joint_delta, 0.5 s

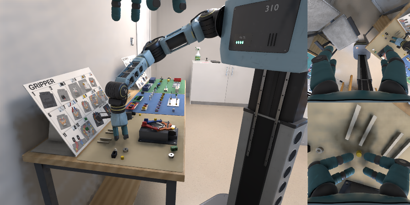R joints 56 47 -84 77 -109 66 -44, 490 -293 -1, 0 0 -100, -23 -97 0, 18, tips 19 -17 109, 19 17 109, -19 17 109, -19 -17 109. L joints 113 10 -92 49 -74 106 -49, 563 87 448, 0 0 -100, 0 -100 0, 112, tips 19 66 131, 19 -66 131, -19 -66 131, -19 66 131. Torso joints 784. Base. Camera 695 350 401, -47 -82 -33, -87 50 0

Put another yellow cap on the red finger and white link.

R494491498484498490495489t500503500i500495500m500491500r500509500 L500498500497500500498500 B500500500
